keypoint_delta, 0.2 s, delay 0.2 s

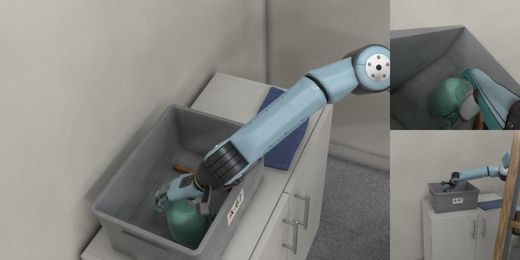R -137 1010 706, 1 100 0, -96 0 29, 96, tips 15 -24 116, 21 118 117, 4 118 118, -13 119 114, -28 116 93. Camera 1099, -8 71 70, 99 11 0

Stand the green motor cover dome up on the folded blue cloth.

R500509500500500500500499501t500500500m500501500r500500500
